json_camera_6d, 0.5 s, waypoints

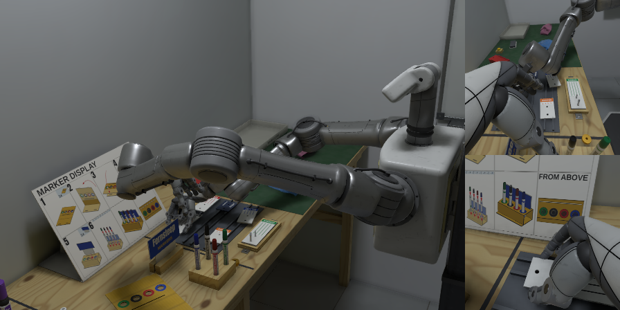R -187 241 1761, -27 95 -15, -85 -16 50, 30, tips 13 16 134, 16 78 135, 7 47 72, -11 44 64. L -116 129 1524, 52 82 25, -18 39 -90, 104, tips 9 10 133, 25 -112 135, 7 -113 135, -11 -113 131. Base. Camera 916, -3 -92 -39
{"right": {"position": [-0.187, 0.241, 1.761], "rotation": [-0.457, -0.261, -0.850, -0.849, -0.159, 0.505], "gripper": 0.030, "thumb": [0.013, 0.016, 0.134], "index": [0.016, 0.078, 0.135], "middle": [0.007, 0.047, 0.072], "ring": [-0.011, 0.044, 0.064]}, "left": {"position": [-0.116, 0.129, 1.524], "rotation": [0.836, -0.425, -0.346, -0.175, 0.391, -0.904], "gripper": 0.104, "thumb": [0.009, 0.010, 0.133], "index": [0.025, -0.112, 0.135], "middle": [0.007, -0.113, 0.135], "ring": [-0.011, -0.113, 0.131]}, "base": [0.000, 0.000, 0.000]}

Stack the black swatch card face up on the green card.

{"right": {"position": [-0.163, 0.214, 1.743], "rotation": [-0.455, -0.260, -0.852, -0.848, -0.164, 0.503], "gripper": 0.015, "thumb": [0.015, 0.045, 0.128], "index": [0.020, 0.052, 0.128], "middle": [0.007, 0.048, 0.068], "ring": [-0.011, 0.047, 0.060]}, "left": {"position": [-0.116, 0.129, 1.524], "rotation": [0.836, -0.426, -0.345, -0.175, 0.389, -0.904], "gripper": 0.104, "thumb": [0.009, 0.010, 0.133], "index": [0.025, -0.112, 0.135], "middle": [0.007, -0.113, 0.135], "ring": [-0.011, -0.113, 0.131]}, "base": [0.000, 0.000, 0.000]}
